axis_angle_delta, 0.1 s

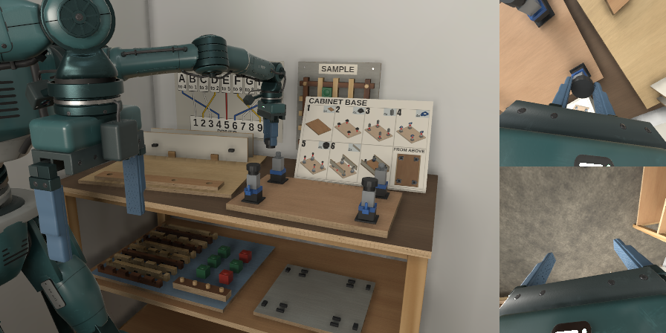R 502 -264 273, 0 0 -100, 0 100 0, 110. L 391 647 157, -1 -1 -100, -67 74 0, 39. Base. Camera 803 -603 462, -34 89 -29, 93 36 0

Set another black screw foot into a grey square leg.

right position: 0.0 0.0 0.0
left position: 2.1 -0.4 -0.3; rotation: -0.03 -0.20 0.98 2.0; gripper: 3.0
base: 0.0 0.0 0.0
